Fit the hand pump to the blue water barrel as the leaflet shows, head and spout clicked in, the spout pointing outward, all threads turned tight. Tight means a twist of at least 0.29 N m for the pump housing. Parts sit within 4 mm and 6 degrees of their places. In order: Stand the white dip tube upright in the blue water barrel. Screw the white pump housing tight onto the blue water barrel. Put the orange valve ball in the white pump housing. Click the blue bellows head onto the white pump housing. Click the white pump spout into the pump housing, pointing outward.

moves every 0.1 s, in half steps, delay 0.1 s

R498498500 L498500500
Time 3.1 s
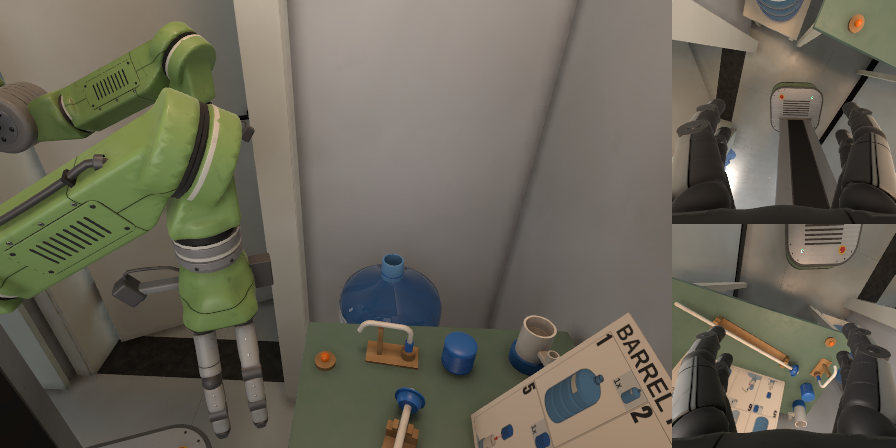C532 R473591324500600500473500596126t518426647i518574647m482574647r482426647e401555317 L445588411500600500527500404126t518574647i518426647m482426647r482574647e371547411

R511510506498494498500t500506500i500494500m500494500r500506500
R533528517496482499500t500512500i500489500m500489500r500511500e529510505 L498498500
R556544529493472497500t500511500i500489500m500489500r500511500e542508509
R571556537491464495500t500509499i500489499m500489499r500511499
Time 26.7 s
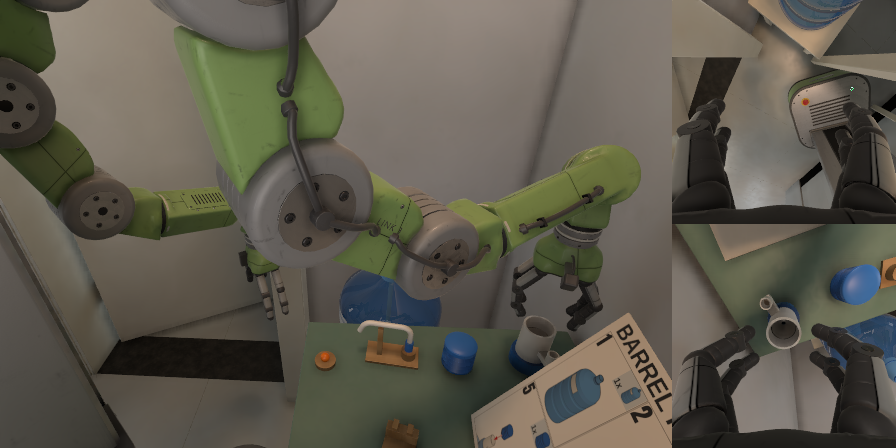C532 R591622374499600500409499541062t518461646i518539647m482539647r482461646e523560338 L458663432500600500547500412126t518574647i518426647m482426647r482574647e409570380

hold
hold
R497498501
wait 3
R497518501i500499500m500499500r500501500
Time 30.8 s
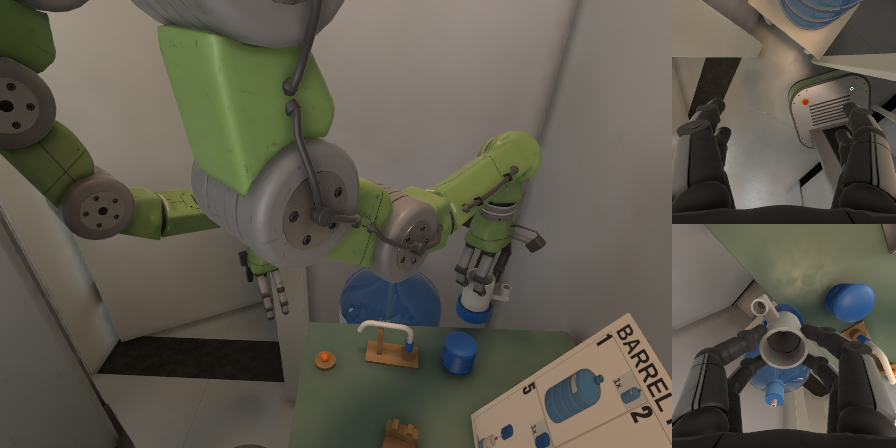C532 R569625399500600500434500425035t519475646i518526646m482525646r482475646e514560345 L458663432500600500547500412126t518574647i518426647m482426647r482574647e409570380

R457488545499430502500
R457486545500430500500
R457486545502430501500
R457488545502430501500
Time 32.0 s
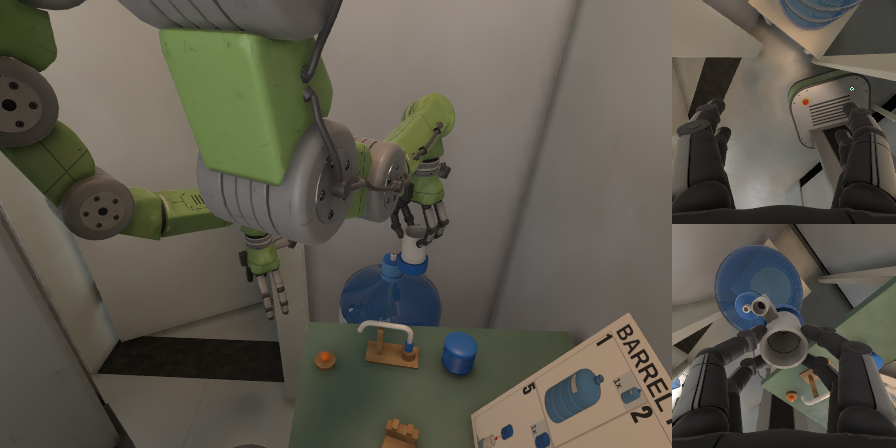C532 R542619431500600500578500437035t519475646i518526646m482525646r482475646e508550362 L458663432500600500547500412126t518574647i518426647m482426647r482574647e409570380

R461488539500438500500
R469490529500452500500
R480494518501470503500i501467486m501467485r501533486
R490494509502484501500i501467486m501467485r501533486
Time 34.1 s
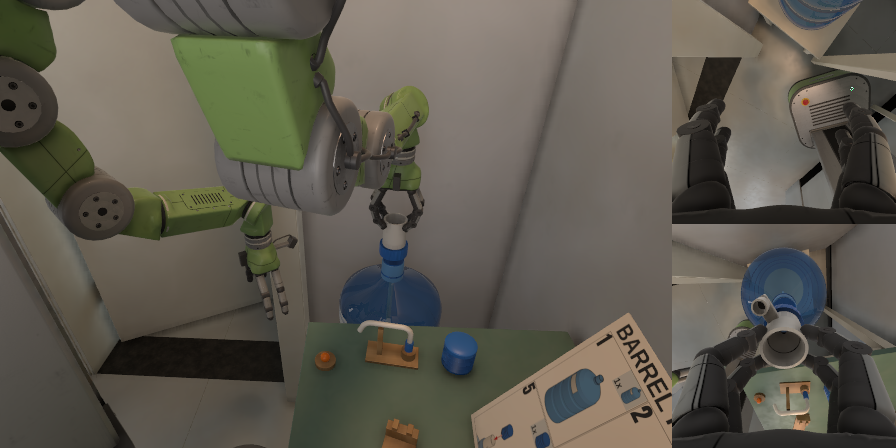C532 R535621443500600499597500477035t519475645i518526646m482524646r482475646e508545372 L458663432500600500547500412126t518574647i518426647m482426647r482574647e409570380

R502528511i502467486m502467485r502533486
R500524504i502467486m502467485r502533486
R500524500i502467486m502467485r502533486
R501524498i502467486m502467485r502533486
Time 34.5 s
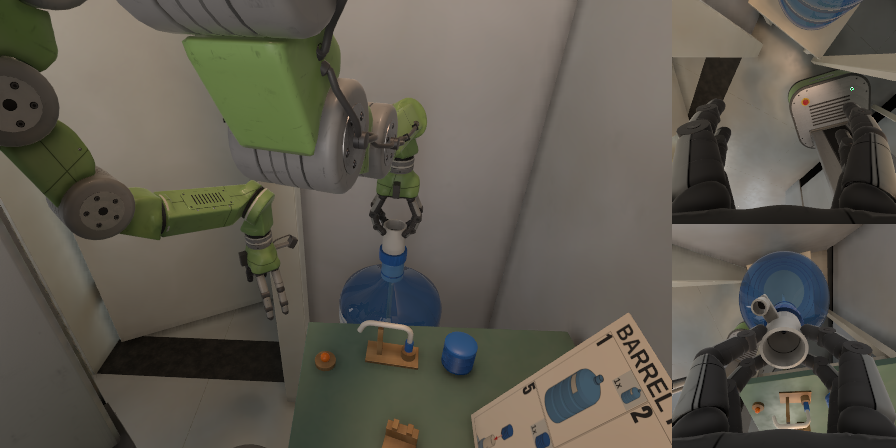C532 R535627445500600499597500478035t519475645i518526646m482524646r482475646e509545375 L458663432500600500547500412126t518574647i518426647m482426647r482574647e409570380

R500524496i502467486m502467485r502533486
R499520497i502467486m502467485r502533486
R499512497i502467486m502467485r502533486
R499506497i502467486m502467485r502533486
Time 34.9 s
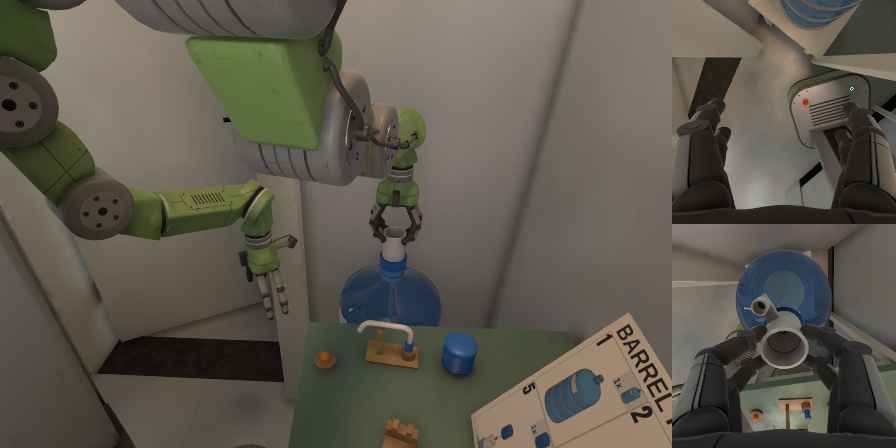C532 R536631445500600499597499478035t519475645i518526646m482525646r482476646e509545376 L458663432500600500547500412126t518574647i518426647m482426647r482574647e409570380

Ri502466486m502467485r502532486
Ri502466486m502467485r502532487
Ri502466486m502467485r502532487
Ri502466486m502467485r502532487
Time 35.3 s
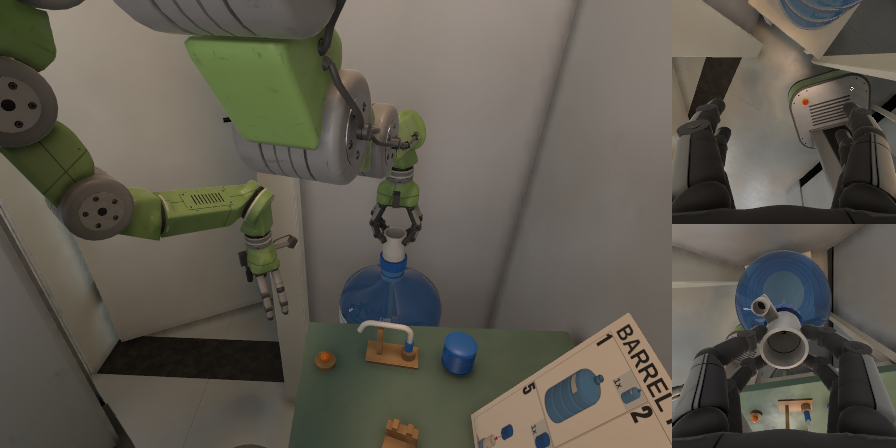C532 R536631445501600500597499478035t519475645i518526646m482525646r482476646e509545376 L458663432500600500547500412126t518574647i518426647m482426647r482574647e409570380

Rt498522492i502466486m502467485r502532487
Ri502466486m502467485r502532487
Ri503466486m502467485r503532487
Ri503467486m503467485r503532487
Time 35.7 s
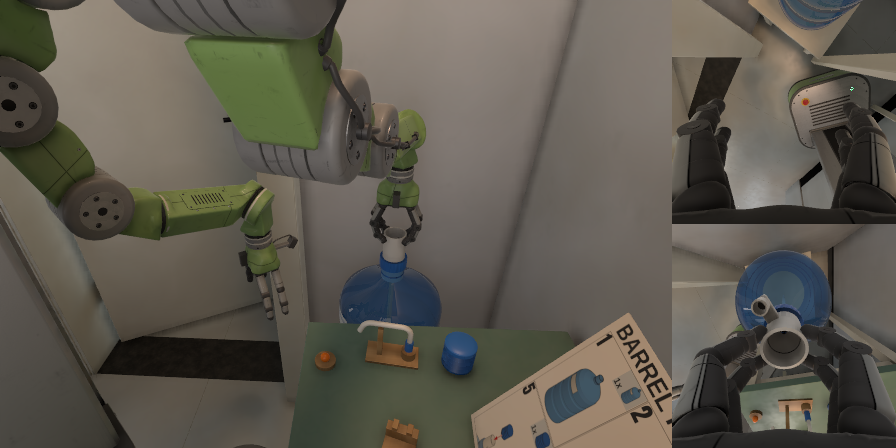C532 R536631445500600500597499478035t519475645i518526646m482525646r482476646e509545376 L458663432500600500547500412126t518574647i518426647m482426647r482574647e409570380

Ri503467486m503467485r503532487
Ri503467486m503467485r503532487
Ri503467486m503467485r503532487
Ri503467486m503467485r503532487
Ri503467486m503467485r503532487
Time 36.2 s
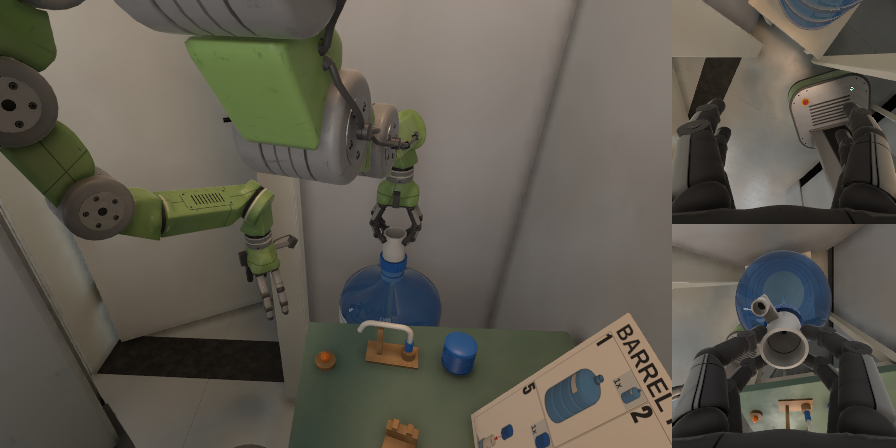C532 R536631445500600500597500477035t519475645i518526646m482525646r482476646e509545376 L458663432500600500547500412126t518574647i518426647m482426647r482574647e409570380

R497502497498518499500i503467486m503467485r503532487
R497502497498548499500i503467486m503467485r503532487
R497502497500578500500i503467486m503467485r503532487
R497502497500596500500i503466486m503467485r503532487
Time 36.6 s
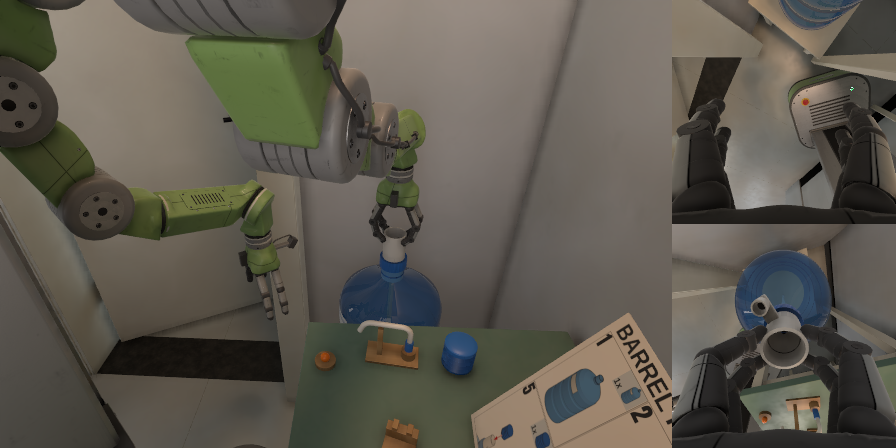C532 R536631445501600499593499463035t518475645i518526646m482525646r482476646e509545376 L458663432500600500547500412126t518574647i518426647m482426647r482574647e409570380

R497502497500604500500i503466486m503467485r503532487
R496504499500606500500i503467486m503467485r503532487
R496504499500606500500i503467486m503467485r503532487
R497502497500606500500i503467486m503467485r503532487
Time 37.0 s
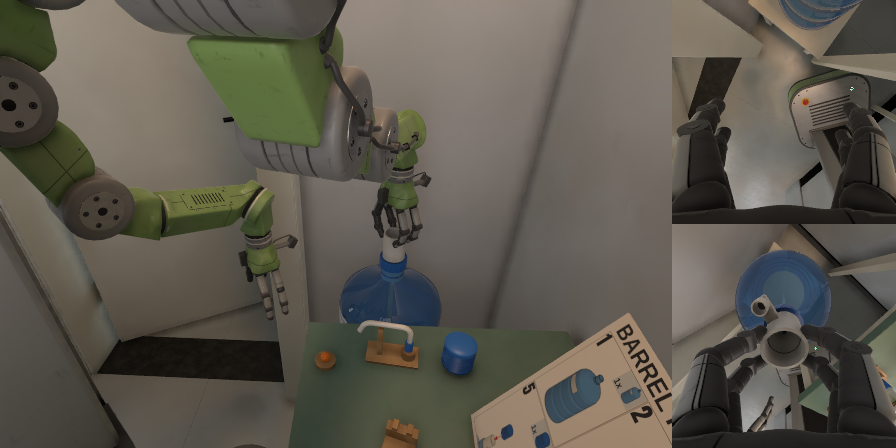C532 R536631445500600499538499407035t518475645i518526646m482525646r482476646e509547376 L458663432500600500547500412126t518574647i518426647m482426647r482574647e409570380

R496502499499608502500i503467486m503467485r503532487
R496504499499608502500i503467486m503467485r503532487
R496502499500606500500i503467486m503466485r503532487
R496502499500606500500i503467486m503466485r503532487
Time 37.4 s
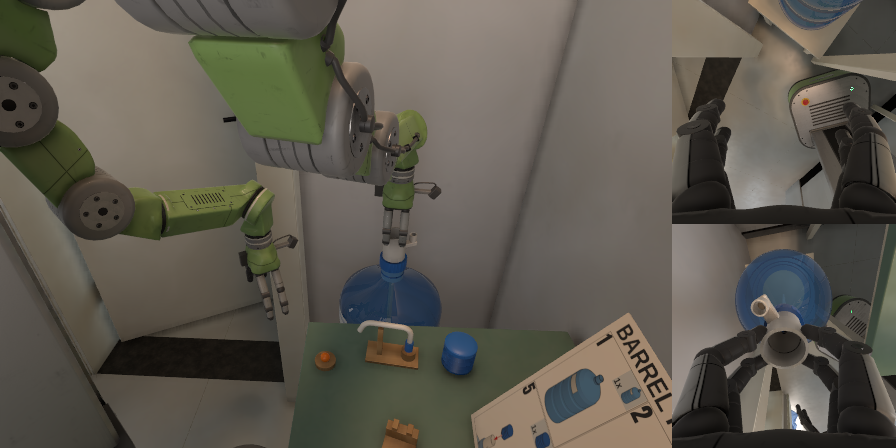C532 R536631445499600500472499404035t518475645i518526646m482525646r482476646e509548376 L458663432500600500547500412126t518574647i518426647m482426647r482574647e409570380

R496504499499606502500i503467486m503467485r503532487
R496504499499606502500i503467486m503467485r503532487
R496502499500606500500i503467486m503467485r503532487
R496502499500608500500i503467486m503467485r503532487
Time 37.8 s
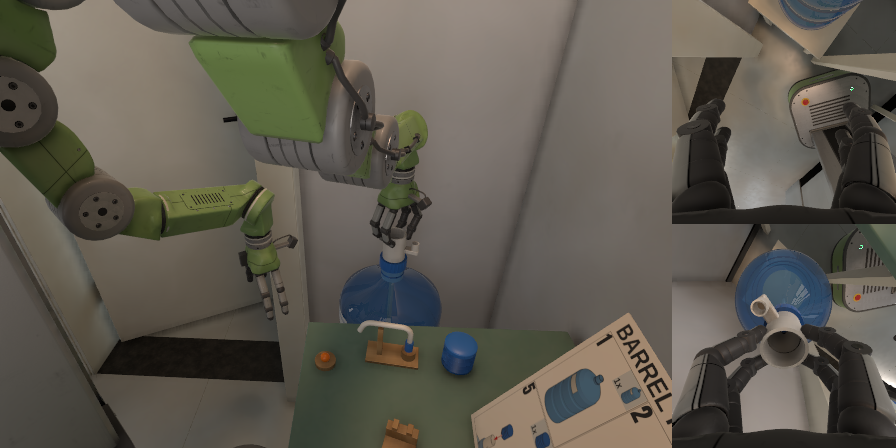C532 R536631445499600500414499449035t518475646i518526646m482525646r482476646e509549375 L458663432500600500547500412126t518574647i518426647m482426647r482574647e409570380

R496504499499608502500i503467485m503467484r503532486
R498504499501606503500i503467486m503467485r503532487
R498502499502606501500i503467486m503467485r503532486
R498502499500608500500i503467486m503467485r503532486
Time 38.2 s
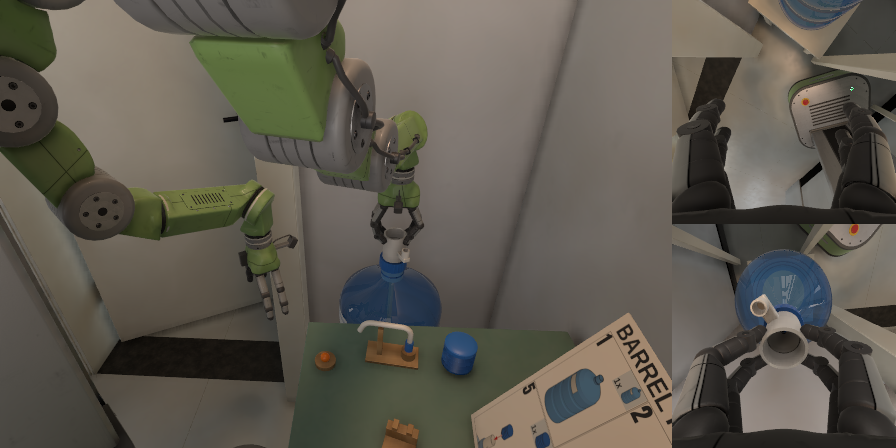C532 R536632445499600501402499522035t518474646i518526645m482524646r482475646e509550375 L458663432500600500547500412126t518574647i518426647m482426647r482574647e409570380

R498504499499608502500i503467486m503467485r503532486
R498502499502606501500i503467486m503467485r503533486
R499502497502606501500i503467486m503467485r503533486
R499502497502606501500i503467486m503467485r503533486
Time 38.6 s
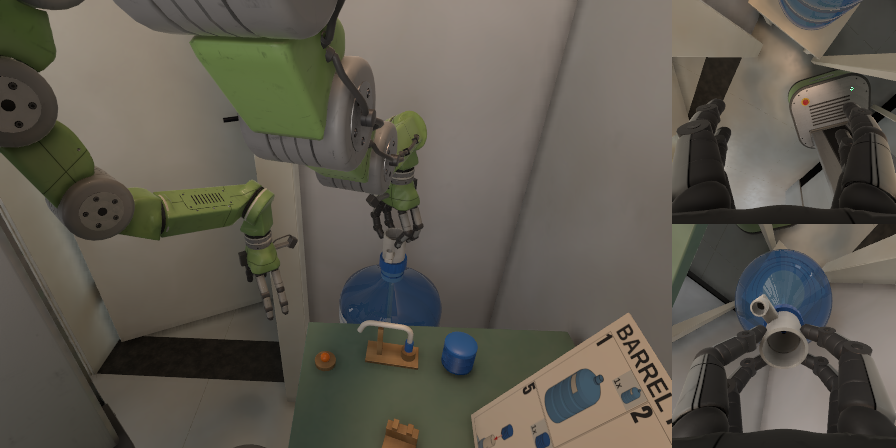C532 R536632445500600501445500583035t518474646i518526645m482524646r482475646e509551375 L458663432500600500547500412126t518574647i518426647m482426647r482574647e409570380

R499502497502606501500i503467486m503467485r503532486
R497502497500606500500i503467486m503467485r503532486
R497502497500600500500i503467486m503467485r503532486
R497502497502588501500i503467486m503467485r503532486
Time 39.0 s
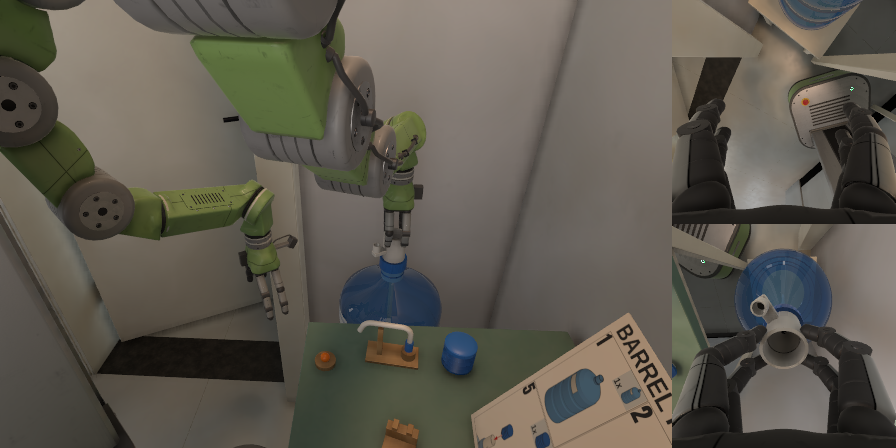C532 R536632445501600500526500597035t518475646i518526645m482525646r482475646e508551375 L458663432500600500547500412126t518574647i518426647m482426647r482574647e409570380

R497502497502560501500i503467486m503467485r503532486
R499502497500528500500i503467486m503467485r503532486
Ri503467486m503467485r503532486
Ri503467486m503467485r503532486
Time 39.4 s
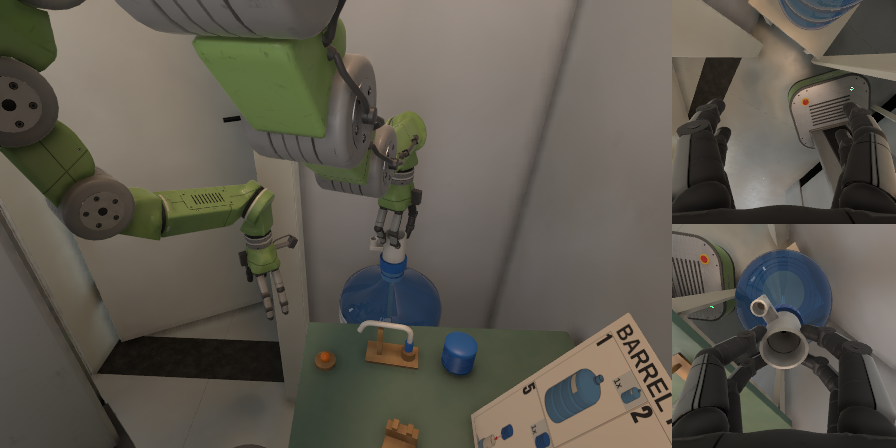C532 R536632445500600500558500582035t518475646i518526645m482525646r482475646e509551375 L458663432500600500547500412126t518574647i518426647m482426647r482574647e409570380

Rt499521492i502469487m502468486r503531487
Rt500511497i501484496m501484495r501516496
Rt500499500i500500501m500500501r500500501
Ri500501500m500501500r500499500
R497504497t500499500i500501500m500501500r500499500
Rt500499499i500502499m500502499r500499499
Rt500497500i500503500m500503500r500498500
Rt499494500i500506500m500507500r500493500
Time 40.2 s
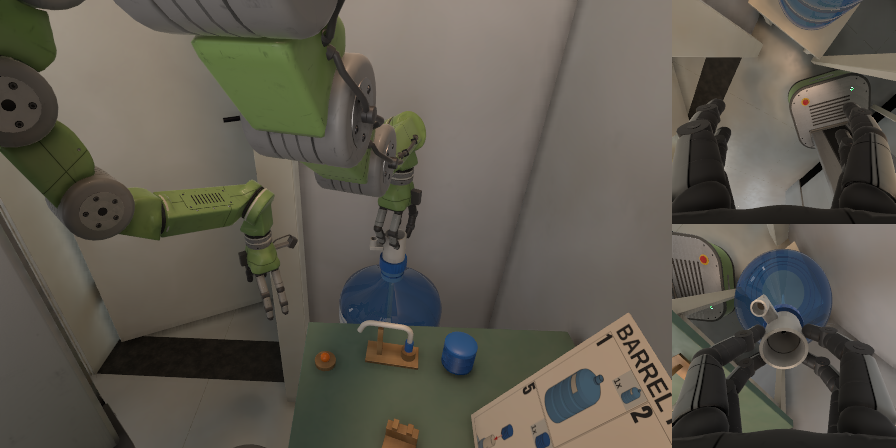C532 R536632445501600500558500582040t519472646i518528646m482527646r482473646e509552375 L458663432500600500547500412126t518574647i518426647m482426647r482574647e409570380

Rt499494501i500506501m500508501r500492500
Rt500497501i500504501r500494500
Rm500502500r500498500
R499488497500484500500
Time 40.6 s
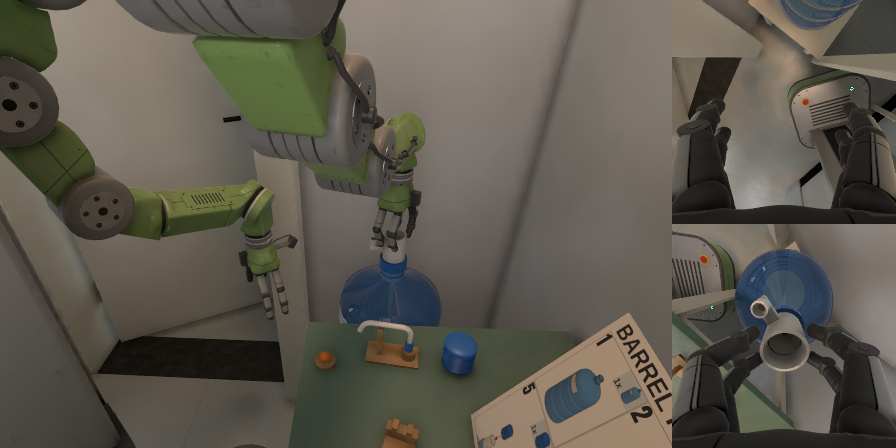C532 R536633445501600500558500582052t518466646i518534646m482535647r482466646e508552374 L458663432500600500547500412126t518574647i518426647m482426647r482574647e409570380

R498474499500458500500i500499500m500499500
R498474499500432500500
R499486497499414502500
R501496498499404502500
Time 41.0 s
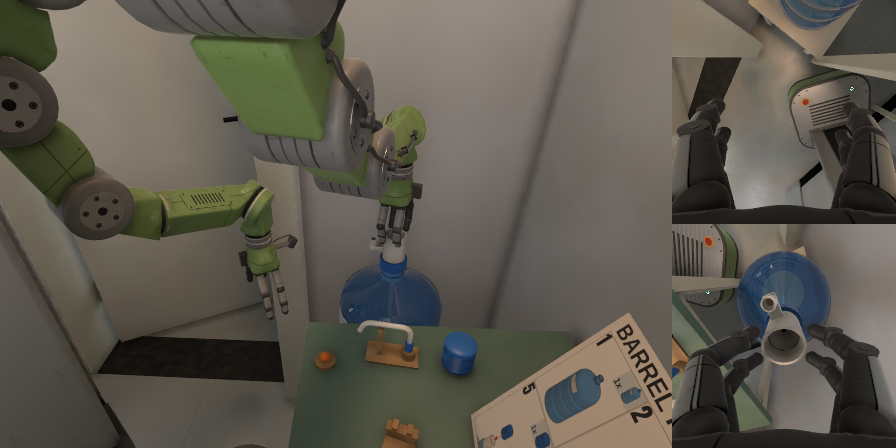C532 R535629445501600500533500594052t519466647i518534647m482534646r482466646e508552374 L458663432500600500547500412126t518574647i518426647m482426647r482574647e409570380

R501500498500400500500
R499498497500400500500
R499498497500400500500
R500498496500400500500
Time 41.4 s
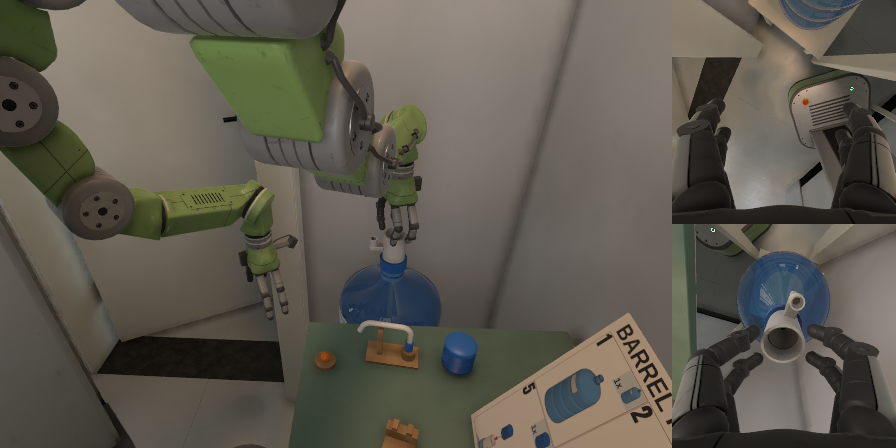C532 R535629445500600500456500590052t519466647i518534647m482534647r482466646e508551374 L458663432500600500547500412126t518574647i518426647m482426647r482574647e409570380

R499498497500400500500
R499498497500402500500
R499498497500400500500
R501498498500400500500
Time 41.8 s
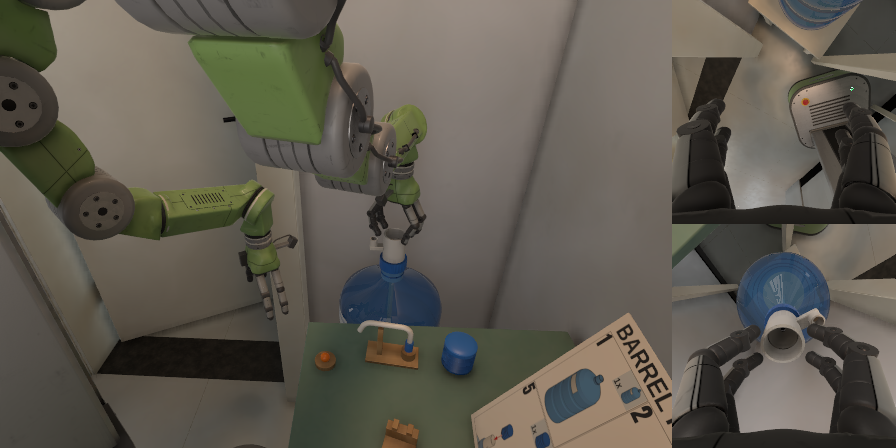C532 R535629445500600500412500547052t519466647i518534647m482534647r482466646e508551374 L458663432500600500547500412126t518574647i518426647m482426647r482574647e409570380

R501500498500400500500
R499500497500400500500
R499498497503400499500
R499498497502400501500
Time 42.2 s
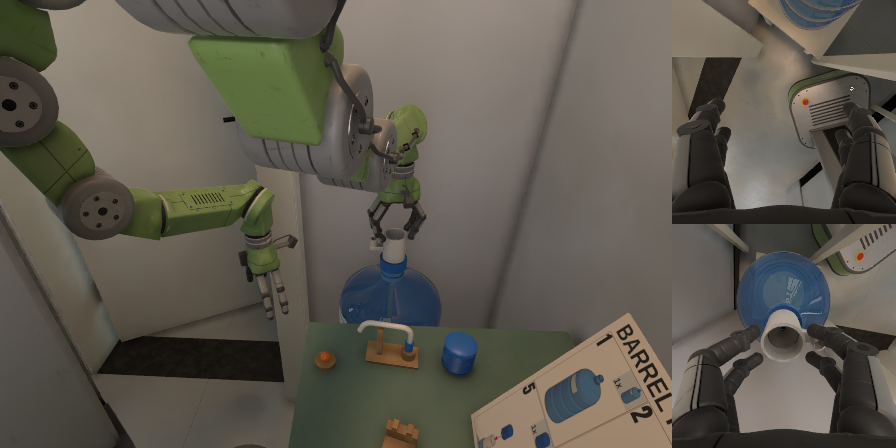C532 R535629445500600500403500477052t519466647i518534647m482534647r482466646e509550375 L458663432500600500547500412126t518574647i518426647m482426647r482574647e409570380

R500498496500402500500
R501496498501402498500
R499500497501400498500
R499498497500400500500
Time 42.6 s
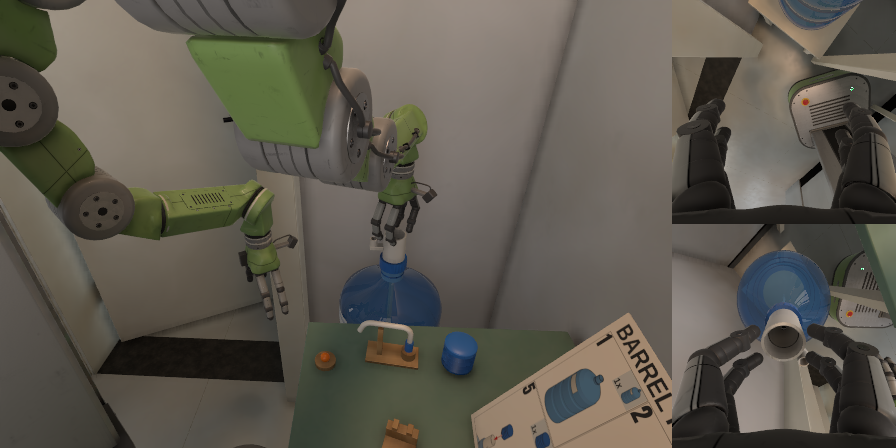C532 R535629445500600500442500419052t519466647i518534647m482534647r482466646e508549374 L458663432500600500547500412126t518574647i518426647m482426647r482574647e409570380

R499498497500400500500
R501500498500400500500
R501500498500400500500
R499498497500400500500
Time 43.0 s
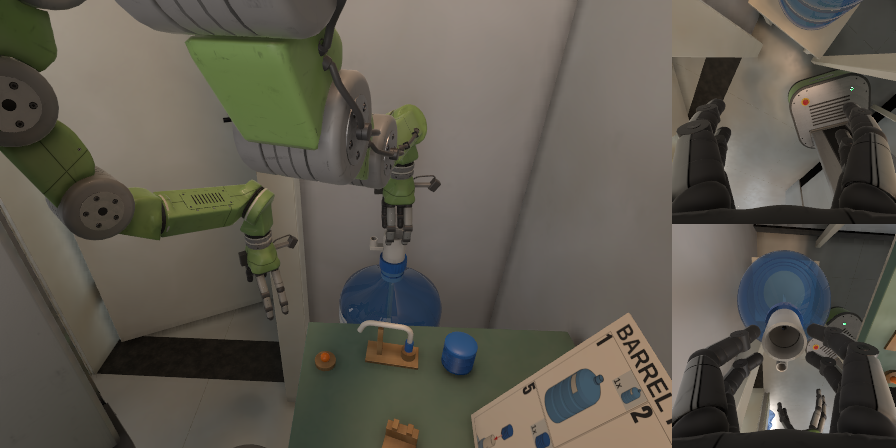C532 R535629445500600500510500401052t519466647i518534647m482534647r482466646e509548375 L458663432500600500547500412126t518574647i518426647m482426647r482574647e409570380

R499498497500400500500
R499498497500402500500
R499498497500402500500
R499504497502414501500
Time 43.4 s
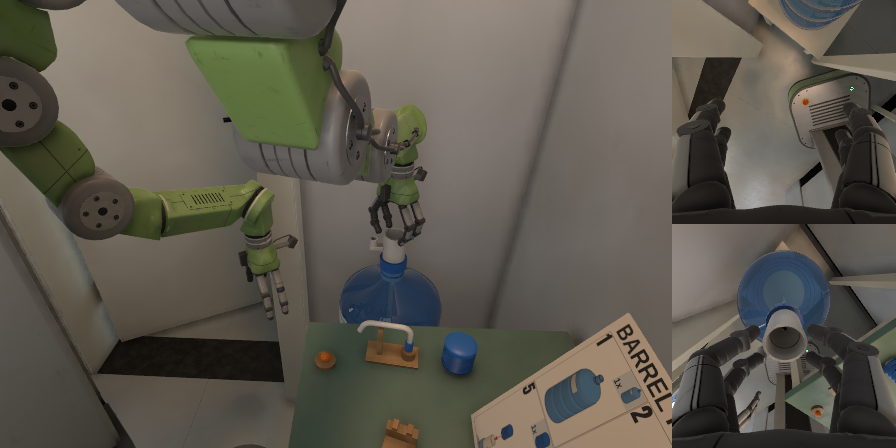C532 R535629445500600499579500438052t519466647i518534647m482534647r482466646e509546375 L458663432500600500547500412126t518574647i518426647m482426647r482574647e409570380

R499510497502430501500
R500510496500456500500
R501504498
R501500498500496500500
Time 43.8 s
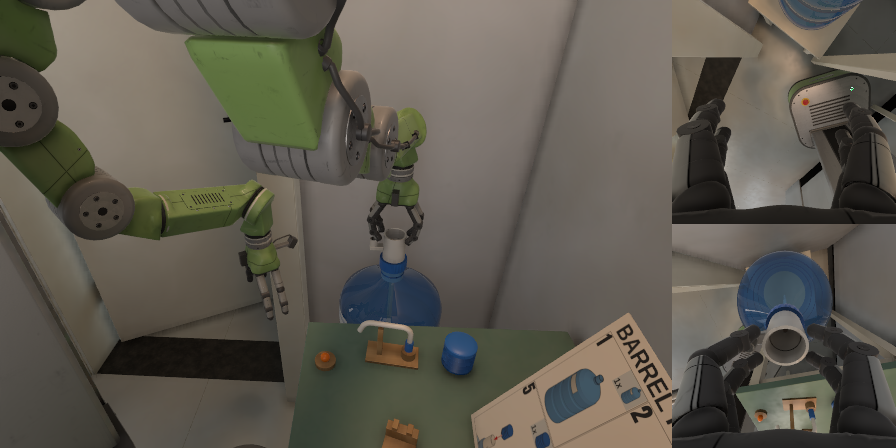C532 R535631445500600500597500477052t519466647i518534647m482534647r482466646e509546376 L458663432500600500547500412126t518574647i518426647m482426647r482574647e409570380

hold
R499498497
Rt500505500i500495500m500495500r500505500
hold
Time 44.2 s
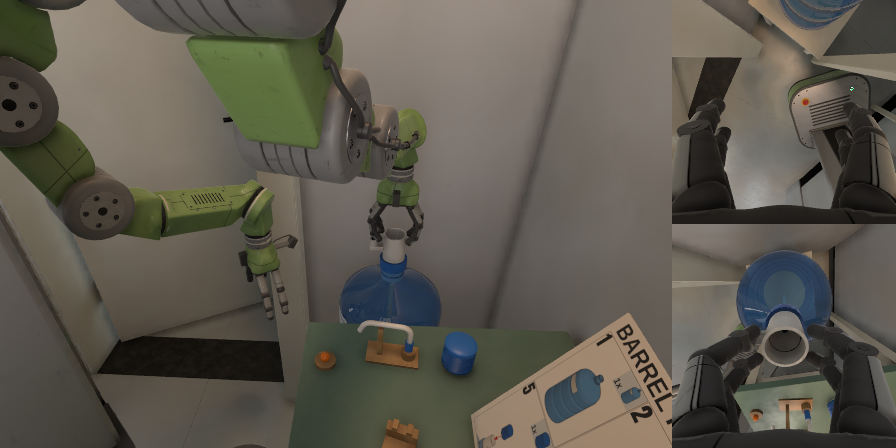C532 R535631445500600500598500478051t519466647i518534647m482534647r482466646e509546376 L458663432500600500547500412126t518574647i518426647m482426647r482574647e409570380

Rt500505500i500495500m500495500
Rt500505500i500495500m500495500r500504500
Rt500505500i500499500m500495500r500504500
Rt500505500m500499500r500504500
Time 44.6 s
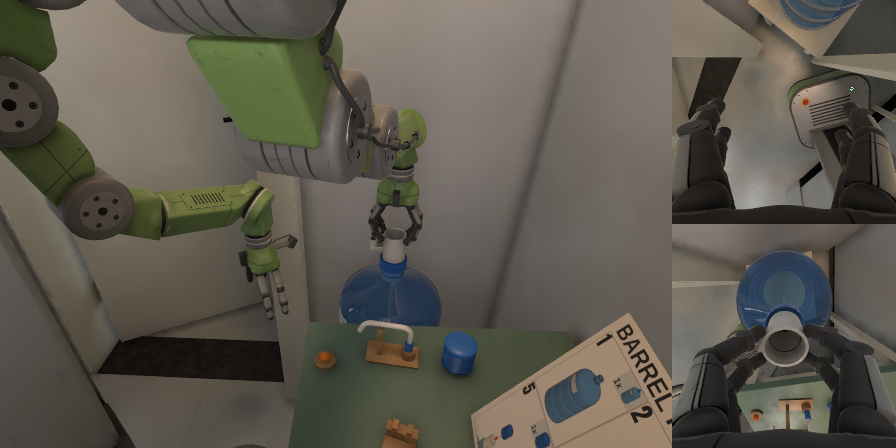C532 R535631445500600500597500478040t519474647i518529647m482529647r482472646e509546376 L458663432500600500547500412126t518574647i518426647m482426647r482574647e409570380

Rt499500500r500504501
Rt500501499i500499499m500499499r500500501
Rt500511496i500483495m500483495r500514496
Rt500521492i500470489m500470489r500527489
Rt500526490i500463485m500462484r500535484
Rm500464485
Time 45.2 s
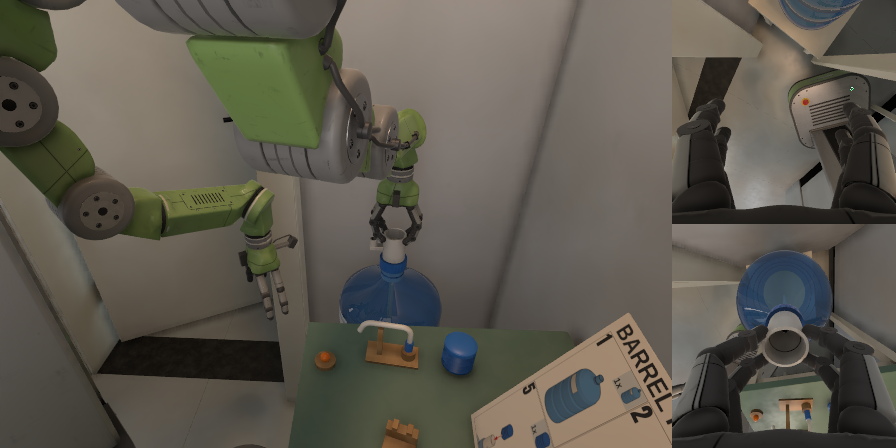C532 R535631445500600499597500478036t519476646i518528646m482527646r482475646e509546376 L458663432500600500547500412126t518574647i518426647m482426647r482574647e409570380

R499496497500518500500
R499498497500544500500
R499498497500570500500
R499498497500588500500
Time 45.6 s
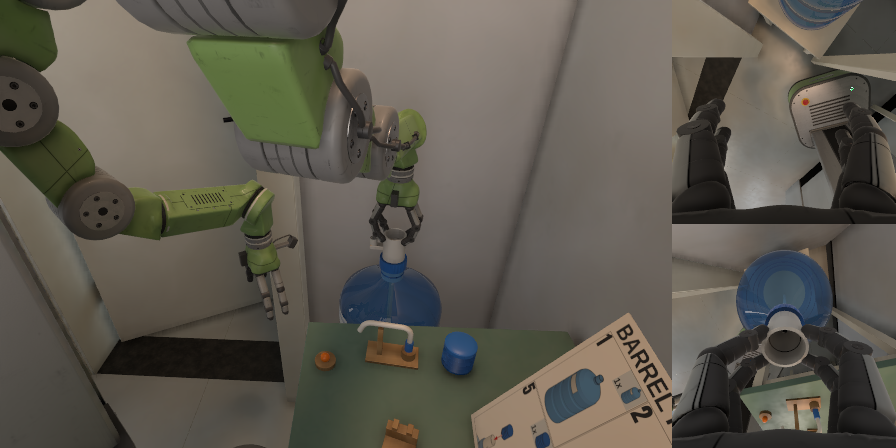C532 R535631445500600499593500464034t519477646i518527646m482526646r482475646e509546376 L458663432500600500547500412126t518574647i518426647m482426647r482574647e409570380

R499498497500596500500
R499498497500600500500
R499498497500600500500
R497498497500598500500
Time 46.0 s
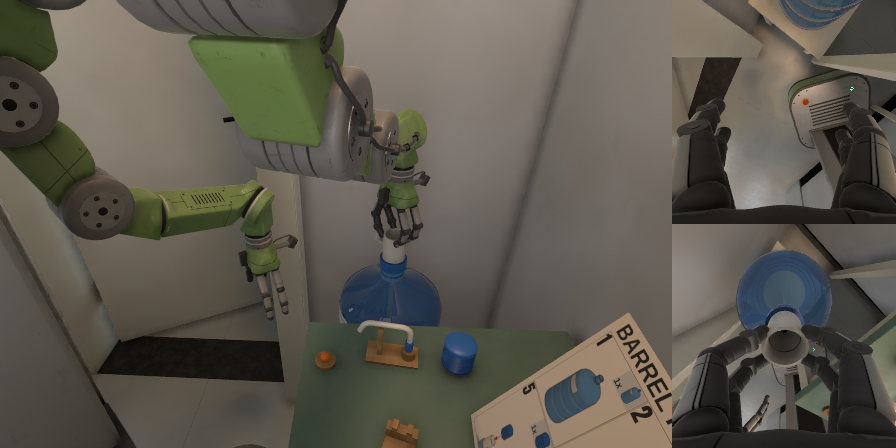C532 R536631445500600500543500410034t519477646i518527646m482526646r482475646e509548376 L458663432500600500547500412126t518574647i518426647m482426647r482574647e409570380

R497498497500598500500
R497498497500600500500
R497498497500600500500
R497498497500598500500
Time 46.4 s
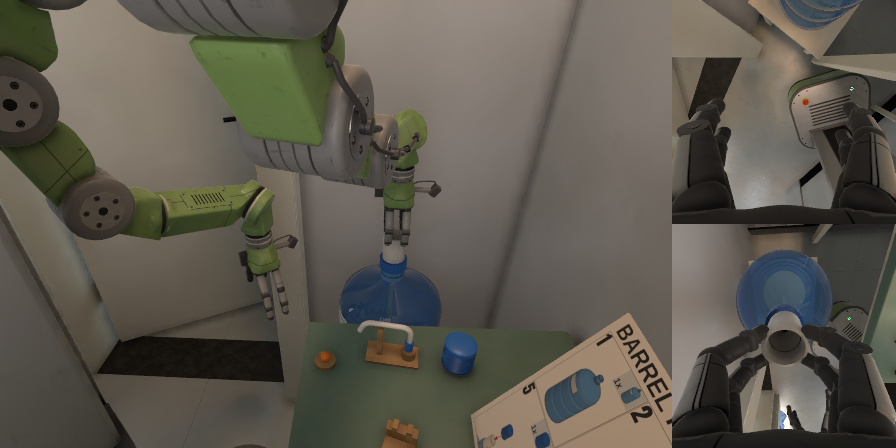C532 R536631445500600500474500404034t519477646i518527646m482526646r482475646e509549375 L458663432500600500547500412126t518574647i518426647m482426647r482574647e409570380

R497498497500598500500
R497498497500600500500
R497498497500600500500
R497498497500598500500
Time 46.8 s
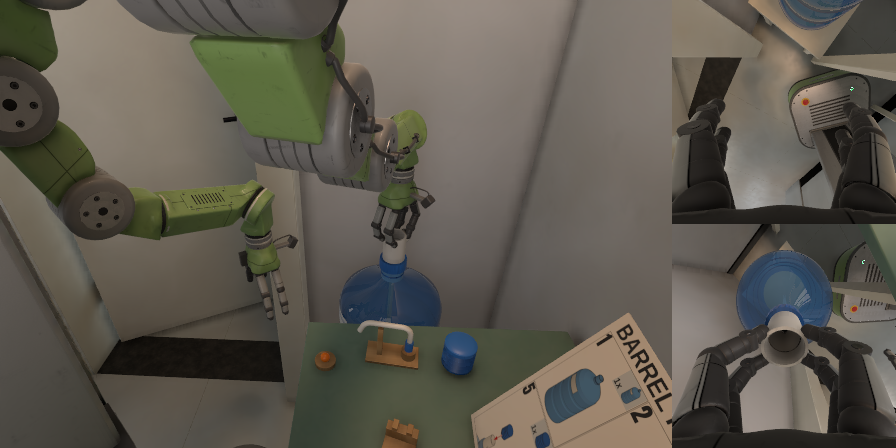C532 R536631445500600500422500437034t519477646i518526646m482526646r482475646e509550375 L458663432500600500547500412126t518574647i518426647m482426647r482574647e409570380

R496498499500598500500
R494498498502600501500
R494498498502600501500
R496498499500598500500
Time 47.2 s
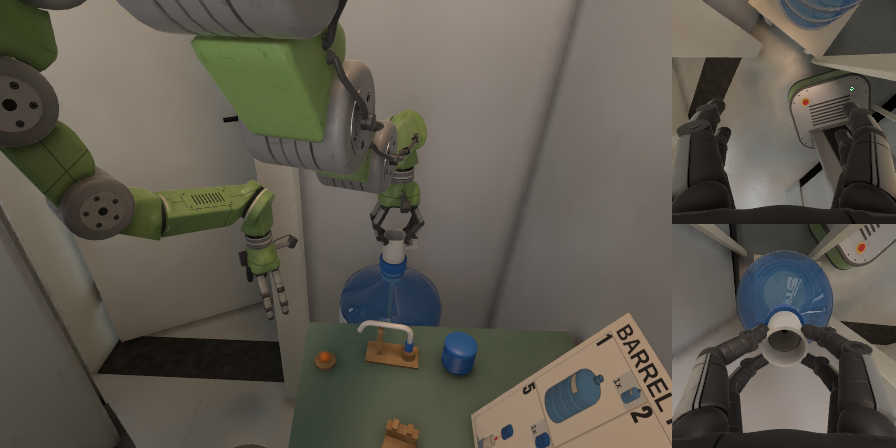C532 R536631445500600500400500503034t519477646i518526646m482525646r482475646e509551374 L458663432500600500547500412126t518574647i518426647m482426647r482574647e409570380

R496498499499598502500
R496498499502598501500
R496498499502600501500
R496498499500598500500m501466486r501534484
